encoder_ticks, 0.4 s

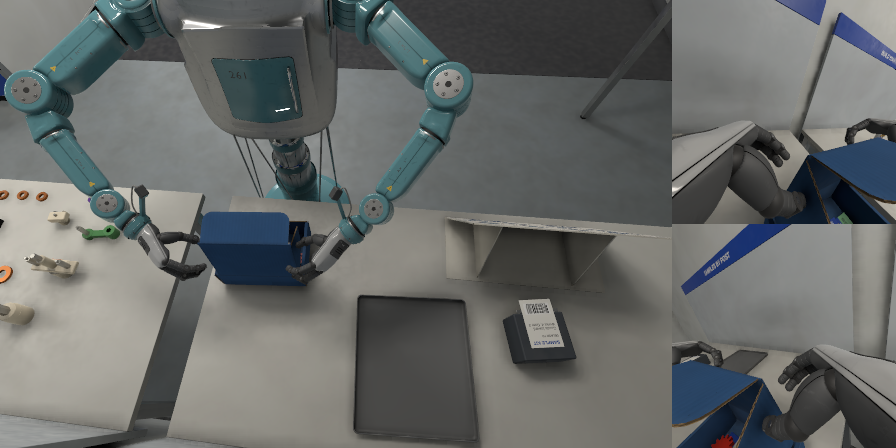R joints 80 49 -107 87 -14 13 156, 536 -123 1019, -13 81 -58, 99 16 1, 47, tips 13 16 124, 21 78 125, 4 78 125. L joints 84 45 -111 85 0 14 145, 540 107 1020, -15 -81 -57, -98 19 -1, 47, tips 13 -16 124, 21 -78 125, 4 -78 125. Torso joints 405. Base. Camera 834 243 1791, -44 -5 -90, -2 100 -5
2963,2601,836,3039,1888,2197,3819,47,13,16,124,21,78,125,4,78,125,2999,2561,781,3014,2043,2205,3694,47,13,-16,124,21,-78,125,4,-78,125,405,0,0,2048

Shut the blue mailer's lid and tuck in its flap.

2860,2639,940,3134,1856,2108,3724,46,17,16,125,21,78,125,4,77,125,2886,2606,909,3109,2009,2118,3587,47,17,-16,125,21,-78,125,4,-78,125,404,0,0,2048
